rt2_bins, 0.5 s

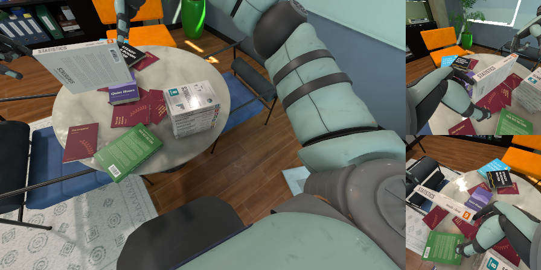R 584 -13 1056, -51 48 -71, 84 12 -53, 41, tips 13 3 104, 13 76 105, 5 37 63. L 572 186 1042, -28 -61 -74, -96 26 14, 41, tips 12 -3 105, 13 -76 105, 5 -37 62. Base. Head -24 49. Camera 169 -41 1265, 42 -26 -87, -39 -92 8

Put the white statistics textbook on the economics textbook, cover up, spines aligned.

0 128 128 128 128 128 128 129 128 128 128 128 128 128 128 128 128 128 128 128 128 128 128 119 128 128 128 127 128 127 128 128 128 122 125 126 128 128
